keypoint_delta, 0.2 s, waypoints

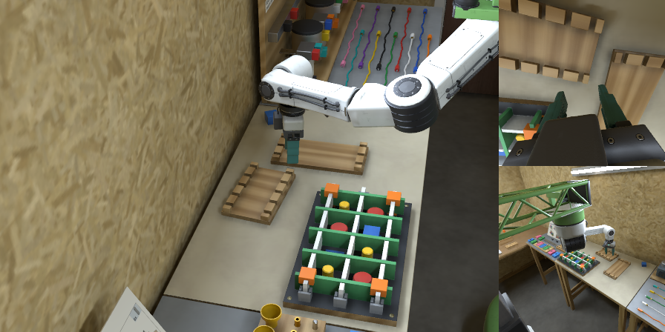R 65 990 1428, -2 100 0, -3 0 100, 53. Base. Camera 1081, -3 59 81, 100 4 0

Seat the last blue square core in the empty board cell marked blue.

R491506556504501501497500501 B500500500
